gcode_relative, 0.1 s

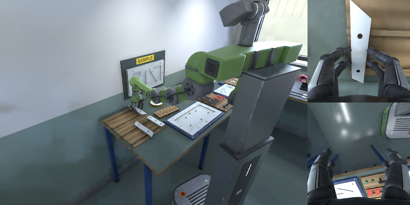R 150 -601 129, 0 0 -100, 0 100 0, 126, tips 18 -74 147, 18 74 147, -18 74 147, -18 -74 147. L 675 273 26, 1 0 -100, -29 96 0, 33, tips 18 25 146, 18 -24 146, -18 -24 146, -18 25 147. Base. Camera -451 717 809, 76 -41 -51, -47 -88 0

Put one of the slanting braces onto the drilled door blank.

T2 G91 G1 X0.0 Y0.0 Z8.9 A0.0 B0.0 C0.0 S18.0
